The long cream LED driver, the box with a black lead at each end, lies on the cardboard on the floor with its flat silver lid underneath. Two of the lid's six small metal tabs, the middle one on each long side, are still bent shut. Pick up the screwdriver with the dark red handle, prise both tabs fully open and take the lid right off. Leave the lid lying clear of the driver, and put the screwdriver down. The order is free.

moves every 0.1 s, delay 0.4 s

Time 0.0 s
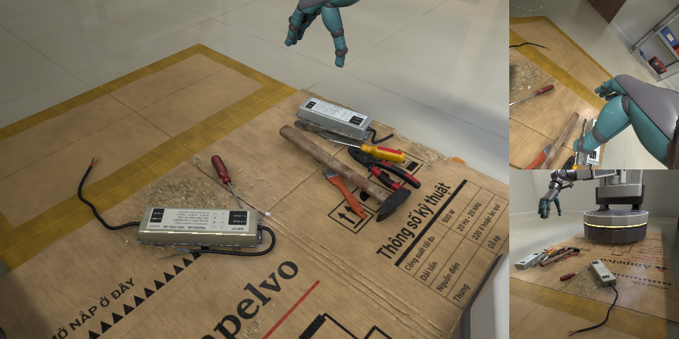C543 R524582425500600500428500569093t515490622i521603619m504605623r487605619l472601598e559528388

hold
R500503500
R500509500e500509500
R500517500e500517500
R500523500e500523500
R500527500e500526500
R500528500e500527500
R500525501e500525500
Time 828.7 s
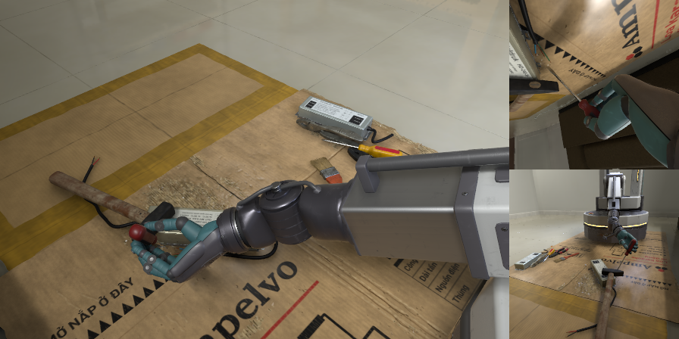C543 R455621348409499542470571436016t515530621i519562623m502559623r487555619l472556607e527588332

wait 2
R499503504
R499507507
R499510509
R499510509t504542476
R500509508
R500508506
R500506504
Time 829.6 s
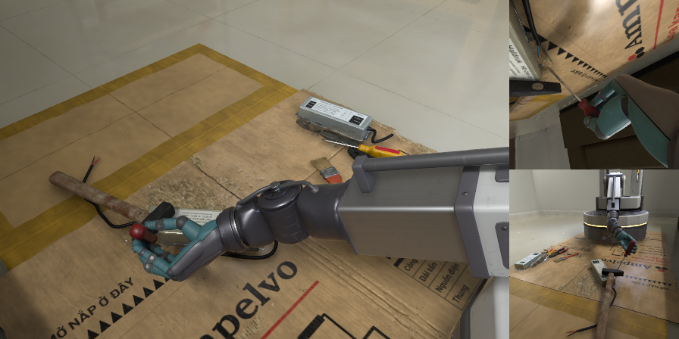C543 R455624350409499542470571436016t515530621i519562623m502559623r487555619l472556607e527590334

R500504502
R500502501
hold
hold
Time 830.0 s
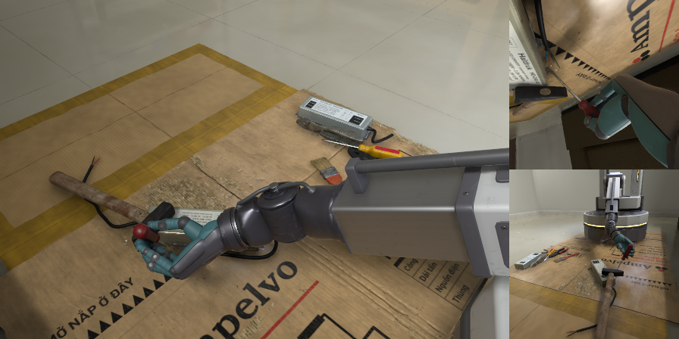C543 R455627353409499542470571436016t514530621i519562623m502559623r487555619l472556607e526593336

hold
hold
hold
hold
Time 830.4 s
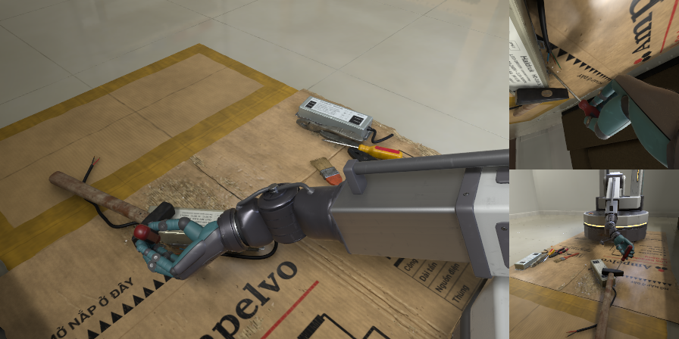C543 R455628353409499542470571436016t514530621i519562623m502559623r487555619l472556607e526593337

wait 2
R500500500500502501500
R500500500501503502500
R500501499501504502500
R500501499500504502500
R500502499500505502500
R499501500500504503500
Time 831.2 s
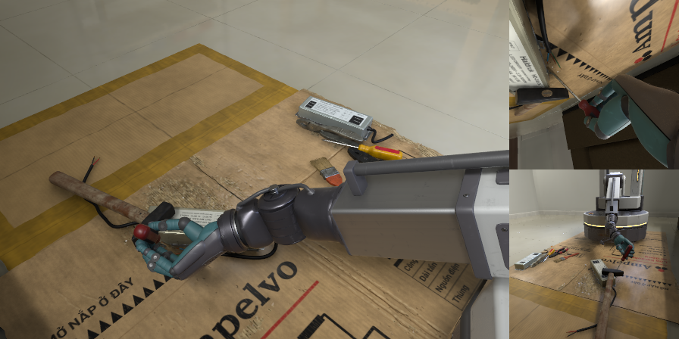C543 R455628353410498544467571437016t514530621i519562623m502559623r487555619l472556607e526594335

R499502500500504503500
R500501499500504502500
hold
hold
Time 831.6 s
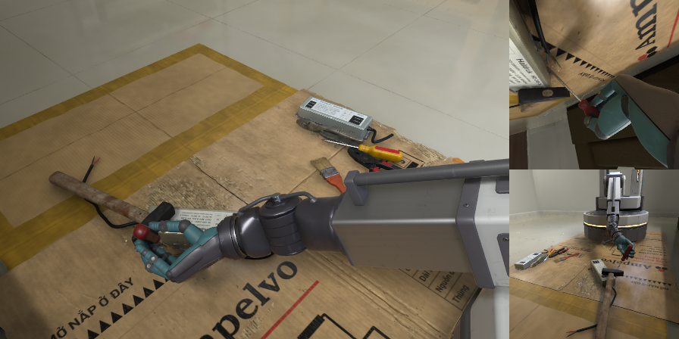C543 R455628353413495550461570440016t514530621i519562623m502559623r487555619l472556607e526596333

hold
hold
Rt500521493i501491498m500504500r500507500l501507500
Rt499496503i499508501m500509499r501508500l502508500
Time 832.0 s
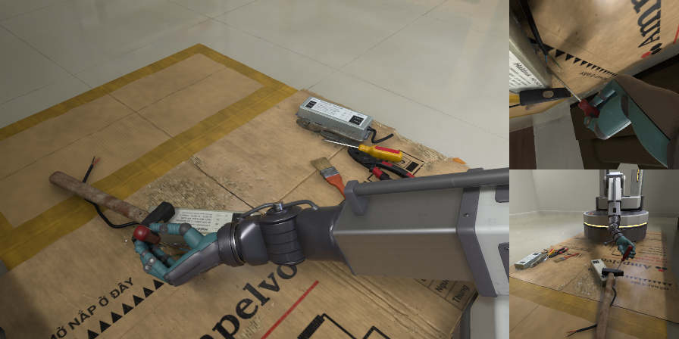C543 R455628353415493553458569441016t514530621i519562623m502559623r487555619l472556607e527597331

Rt500498503i498508501r503508499l502508500
Ri496508500m500508498r502508499l500508500
Rt501499500i497508500m499508500r499510500l499506500
Rt501501498i498508500m499504501r498507501
Rt500502498i501508500
Ri503508500
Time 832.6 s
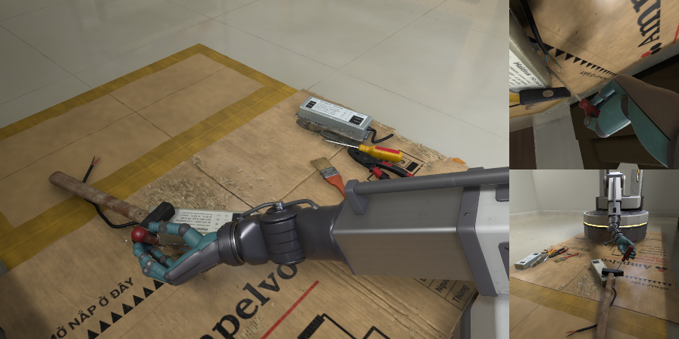C543 R455628353415493553458569441025t514528624i518569623m502567622r489563618l474565608e527596331

Ri504504500m501499500
Ri503501500m502500500
Ri502498500
Ri501495500
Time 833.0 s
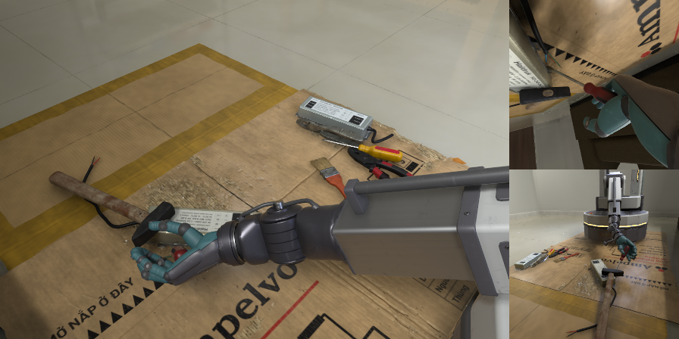C543 R455628353415493553458569441032t514530622i517579623m501573623r487571619l473570608e527597331

Ri501495500m501500500
Ri500495499
R500503500
R500504500i500499500
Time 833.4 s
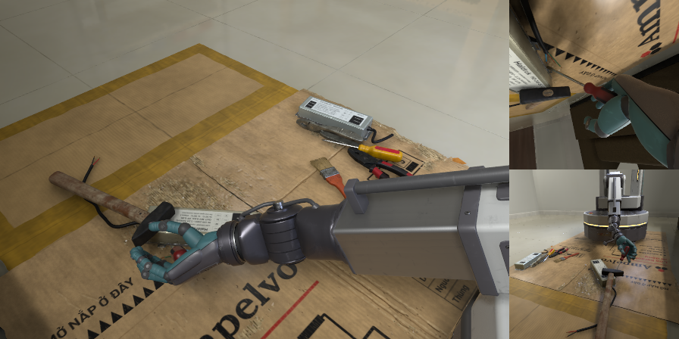C543 R455628353415493553458569441032t514530622i520581623m503573623r487571619l473570608e527597331

hold
hold
hold
hold
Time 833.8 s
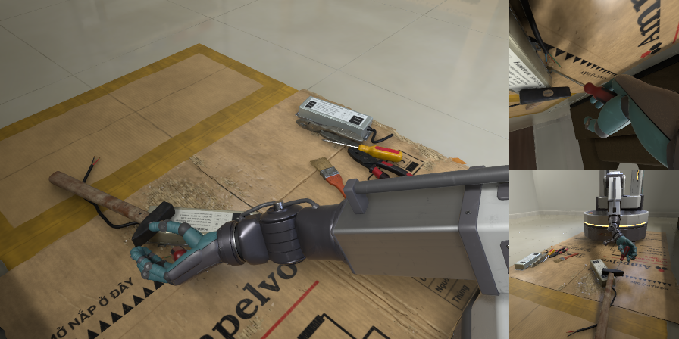C543 R455628353415493553458569441029t514530622i521575623m504573623r487571619l473570608e526597331

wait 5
Rt498487500i500492500m500491501r499492501l498492500
Rt498485500i501484498m500485496r500484496l502484498
Ri501481497m500484495r501483495l503484498
Ri500481495m501483492r502483493l505485496
Ri499483493m501486494r502486494l505488495
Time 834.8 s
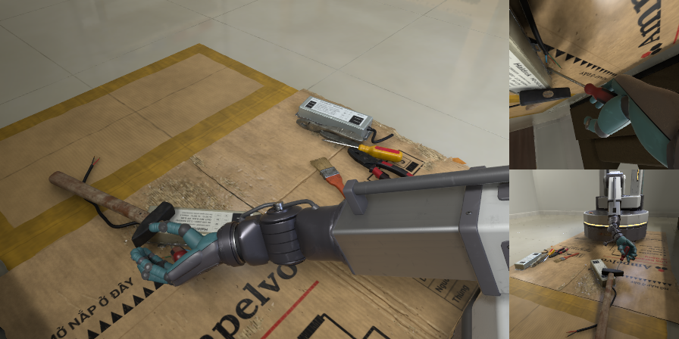C543 R455628353415493553458569441029t514530622i521575623m504573623r487571619l473569608e526598331

Ri498487494m501487494r501488495
Ri499491496m500492497
Ri499491495
hold
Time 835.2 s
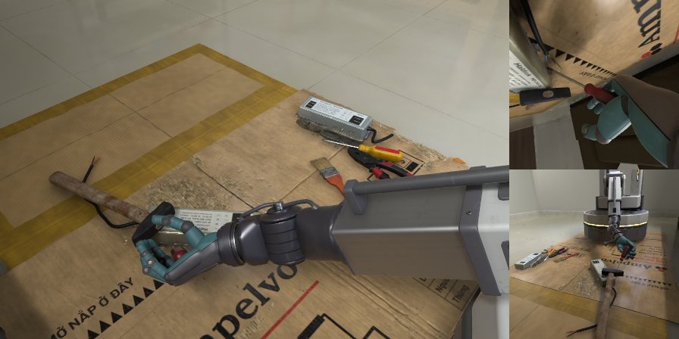C543 R455628353415493553458569441022t512516622i522553620m504552617r488551614l476550605e526598331

Ri500498498
Ri500503502
hold
hold
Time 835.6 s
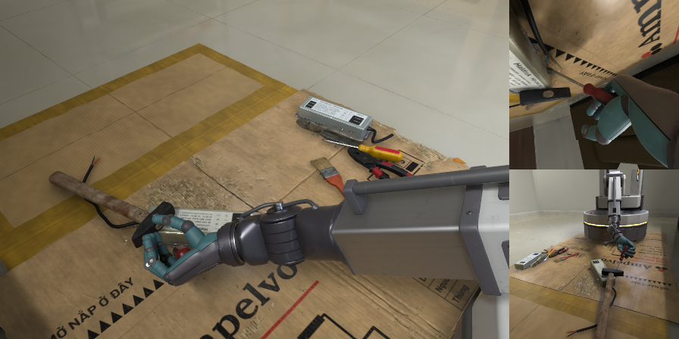C543 R455628353415493553458569441011t512515622i520540613m505542613r489542610l478543601e526598331

hold
R500500500
hold
R500500500
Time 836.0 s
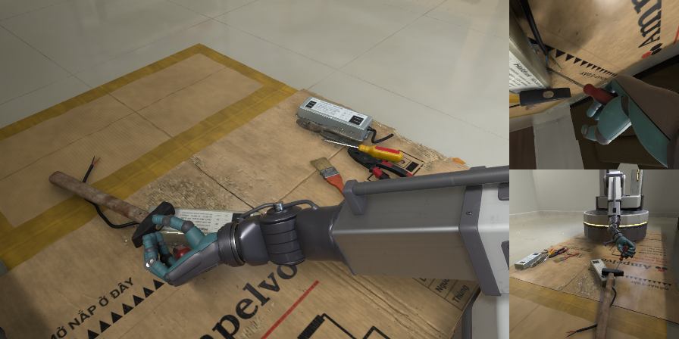C543 R455628353415493553458569441012t512515622i520541614m505542613r489542610l478543601e526598331

hold
hold
hold
R496501502499498501500
